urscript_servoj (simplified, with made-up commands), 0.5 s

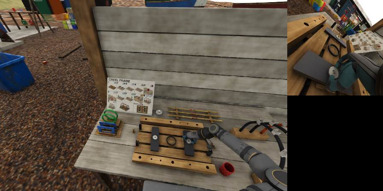R joints 73 84 65 93 -44 49 -77, 467 -82 51, 0 1 -100, 32 95 1, 16, tips 14 19 91, 14 58 92, 5 38 53. Torso joints 573. Base. Camera 24 169 814, 75 10 -65, 13 -99 0
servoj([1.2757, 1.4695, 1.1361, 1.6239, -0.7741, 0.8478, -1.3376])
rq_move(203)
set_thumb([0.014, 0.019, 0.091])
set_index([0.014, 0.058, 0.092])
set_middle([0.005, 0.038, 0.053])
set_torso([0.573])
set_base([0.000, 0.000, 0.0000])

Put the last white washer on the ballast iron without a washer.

servoj([1.2694, 1.4823, 1.1239, 1.6137, -0.7776, 0.8389, -1.3473])
rq_move(250)
set_thumb([0.013, 0.021, 0.090])
set_index([0.015, 0.055, 0.091])
set_middle([0.005, 0.038, 0.052])
set_base([0.000, 0.000, -0.0001])
